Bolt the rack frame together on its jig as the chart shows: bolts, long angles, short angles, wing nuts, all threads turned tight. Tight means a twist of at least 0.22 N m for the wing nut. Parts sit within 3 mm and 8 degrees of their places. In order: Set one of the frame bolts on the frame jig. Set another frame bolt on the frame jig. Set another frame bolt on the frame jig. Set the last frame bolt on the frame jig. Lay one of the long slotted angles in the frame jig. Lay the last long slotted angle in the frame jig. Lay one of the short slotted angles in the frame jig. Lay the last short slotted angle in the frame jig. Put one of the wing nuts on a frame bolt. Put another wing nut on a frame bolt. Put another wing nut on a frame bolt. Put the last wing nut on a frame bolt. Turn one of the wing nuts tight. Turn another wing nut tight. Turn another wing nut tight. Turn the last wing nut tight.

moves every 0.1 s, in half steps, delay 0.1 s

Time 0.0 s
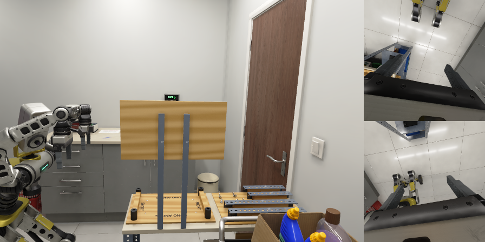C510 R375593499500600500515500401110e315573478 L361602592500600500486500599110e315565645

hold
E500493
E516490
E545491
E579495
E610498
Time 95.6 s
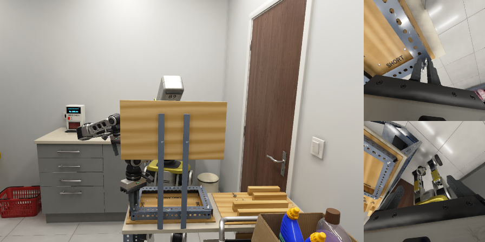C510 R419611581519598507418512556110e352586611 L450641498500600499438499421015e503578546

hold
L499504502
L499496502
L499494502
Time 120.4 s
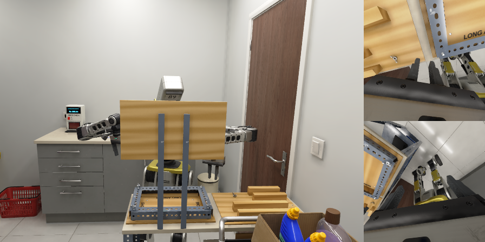C510 R419611581519598507418512556110e352586611 L547631556499600500406499535024e602578600

L590500505501432498500
L590502505501432498500e502524571
L586506504500434500500e497522560
L570530503500446500500e496516545
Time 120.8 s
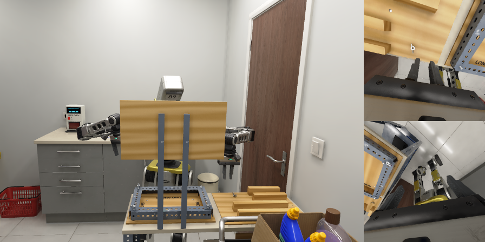C510 R419611581519598507418512556110e352586611 L566631557500600500401500484024e603583617

L551554502501462498500
L527556501501480498500
L508546500
L500526500
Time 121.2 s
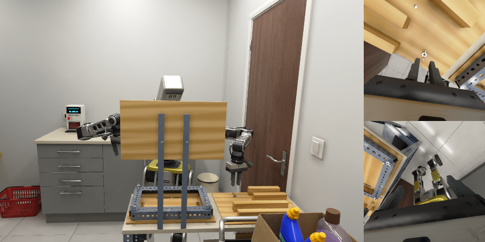C510 R419611581519598507418512556110e352586611 L576641557500600500408500460024e603585624

L500508500
hold
hold
R510508486498492501460 L498512499
R525518472495484503460e520500460 L498528499
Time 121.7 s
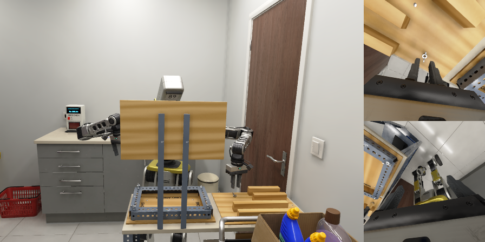C510 R419611581519598507418512556110e352586611 L576643557500600500408500461024e603585624

R543532450492472506460e530494438 L498542499500498500500
R557542433489462509475e546490420 L500548500
R566548421488454511500e564500408 L500544500
R570552416490450514500e576510407 L500534500
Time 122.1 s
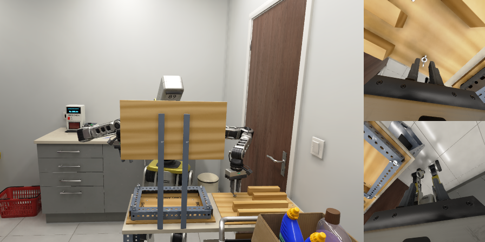C510 R428618571513599505408510538045e359585598 L575652557500600500408500460024e603584623

R569552420490452514500 L500518500
R562548428491458510500 L500504500500500500476
R542542449494470507500
R522536473496484505500 L500496500
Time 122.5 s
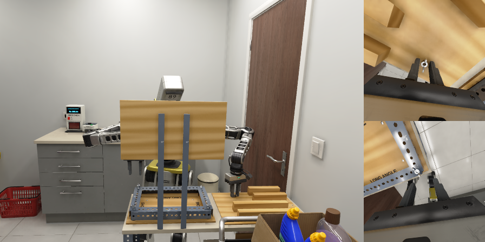C510 R442629554503600501400503504045e375588581 L576656557500600500408500460024e603584622

R509522490 L500480500
L500460500
R500500500 L498430499e498510514
L496406499500502500500
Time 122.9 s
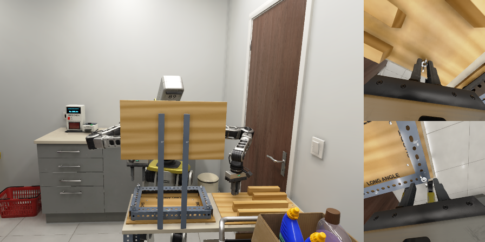C510 R445634550500600500400500497045e379589578 L576652557500600500408500460015e603584623

L481398501500510500500
L458404501502520501500
L421440498502538501500
L388480499500554500500
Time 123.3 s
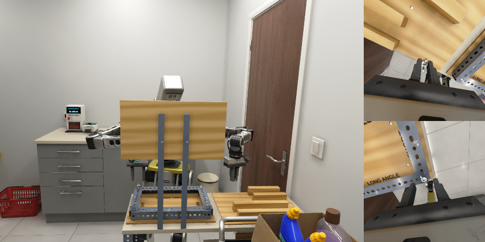C510 R445634550500600500400500497045e379589578 L571631557500600500406500467015e603584622

L373498499500560500500
L373502501502560501500
L381504501501556502500
L394506501499550502500
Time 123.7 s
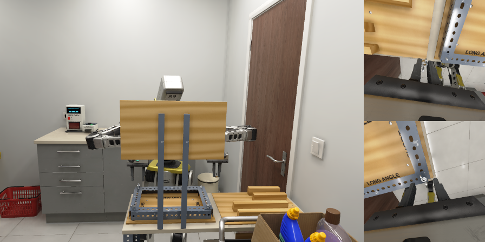C510 R445634550500600500400500497045e379589578 L546628557501600500400501509015e602578601

L427516500499534502500
L461526499499518502500e481490459
L485520500e493490488
Le499496498
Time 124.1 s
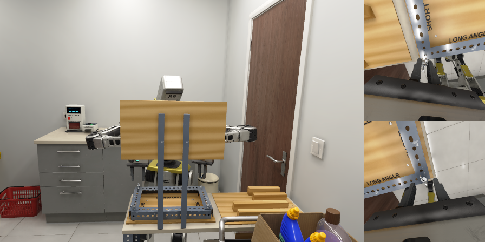C510 R445634550500600500400500497045e379589578 L529632557500600500406500535015e596574584

hold
hold
L502514499
L502528499
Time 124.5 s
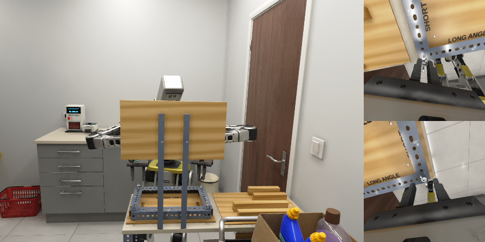C510 R445634550500600500400500497045e379589578 L529632557500600500406500535015e596574584

L502536501
L500536500
L500530500
L500522500
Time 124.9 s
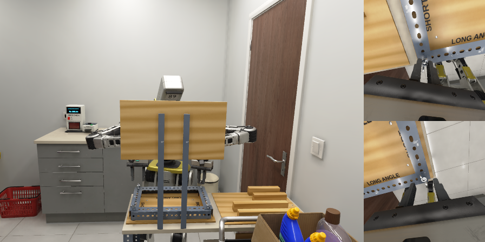C510 R445634550500600500400500497045e379589578 L529640557500600500406500535015e596575583

hold
hold
hold
hold
L500502500500550500500
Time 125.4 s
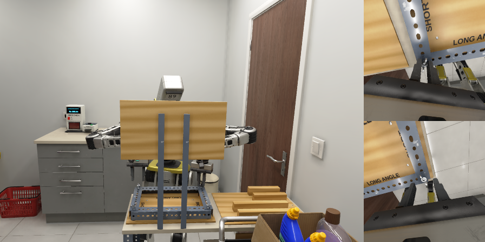C510 R445634550500600500400500497045e379589578 L529642557500600500406500535015e596576583

L500502500500598500500
L502502499500614500500
L502502499500616500500
Re500502500 L502502499500616500500e499494498
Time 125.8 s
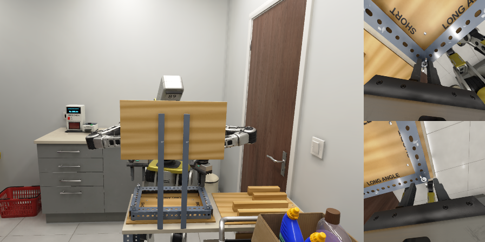C510 R445634550500600500400500497045e379589578 L529642557499600500449500586015e596576583

L502502499498616499500
L502502499498618499500
L502502499498618499500
L502502499499616498500
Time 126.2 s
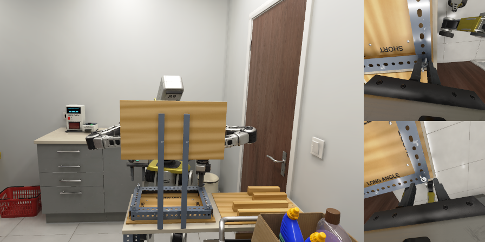C510 R445634550500600500400500497045e379590578 L529642557499600500534500594015e596576583

L502502499501608498530
L502502499500570500500
hold
hold
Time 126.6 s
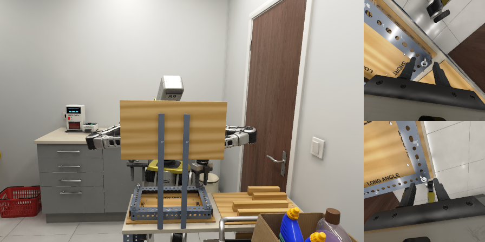C510 R445634550500600500400500497045e379590578 L529643557500600500583500556045e596576583

L498496499
L498484499500504500500
L500468500500508500500
L500460500500510500500
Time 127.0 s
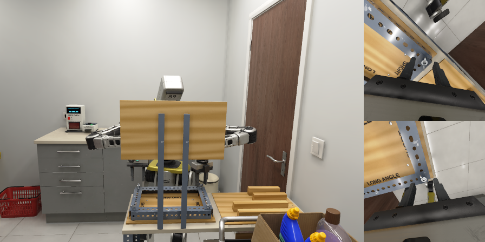C510 R445634550500600500400500497045e379590578 L529640557500600500584500554045e596576583

L500464500500508500500
L500478500500504500500
hold
hold
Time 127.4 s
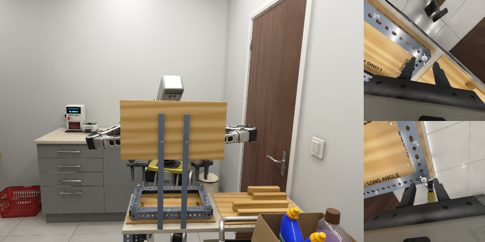C510 R445634550500600500400500497045e379590578 L529634557500600500586500550045e596575584

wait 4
L498502499
hold
hold
hold
R486504498500498500500 L487502494502506501500e488486482
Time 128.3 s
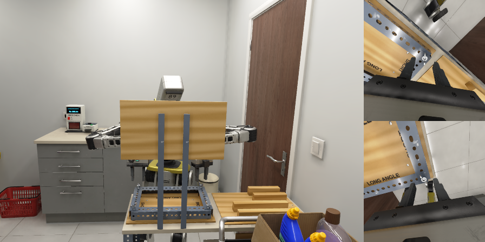C510 R445634550500600500400500497045e379590578 L529634557500600500586500550045e596575584

R470508498500496500500 L472506488504512499500e477484458
R453514497500496500500 L456510481506516500500e463488440
R447518497502496501500 L447518481508518502500e456490435
R461524497502496501500 L461524485503514503500
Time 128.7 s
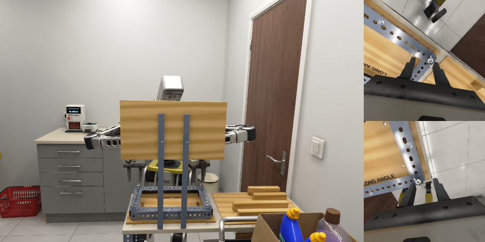C510 R439635550500600499400500495045e375590581 L523635555500600503590499544045e591572576

R483528501 L484528498502506501500
R504518524 L496518522
R515506542 L500506544
R527500535 L517500542
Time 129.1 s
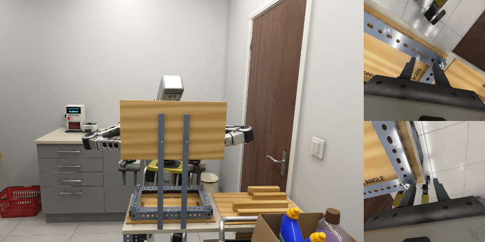C510 R435640552500600500400500493045e371592585 L518640555500600506593498538045e587572569

R540500513 L535500524
R544500484 L545500496
R536500460 L545500473
R513498446 L530500452
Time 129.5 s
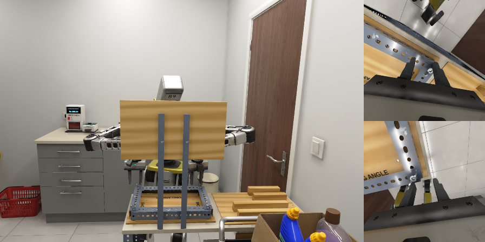C510 R441640554499600500400499493044e375593582 L523640560499600505593499538044e593574577

R489498445 L510500443
R468500460 L483500451
R456502485 L463500471
R458500517 L454500501e468486458
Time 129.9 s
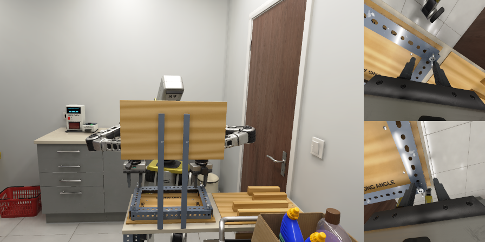C510 R441640544500600501400500493045e378592580 L526641550499600506592498538045e592574576

R466500540 L455498527
R486500554 L464500546
R509502557 L483500560
R531500544 L516500552501500502500
